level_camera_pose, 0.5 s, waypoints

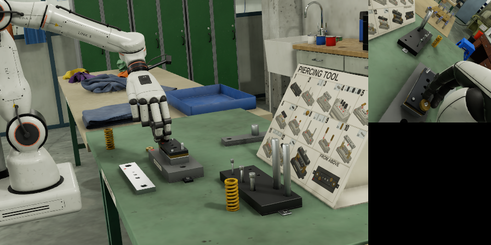R -112 377 1402, 1 100 0, 31 0 -95, 42, tips 21 37 176, 36 104 179, 9 97 178, -14 57 94, -30 55 85. Base. Camera 469, -2 24 97, 100 9 0
R472594600501600500531500405042t500500500i500500500m500500500r500500500l500500500 B500500500

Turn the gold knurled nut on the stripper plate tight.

R471595592500600500530500405037i498491499m500498499l500500499
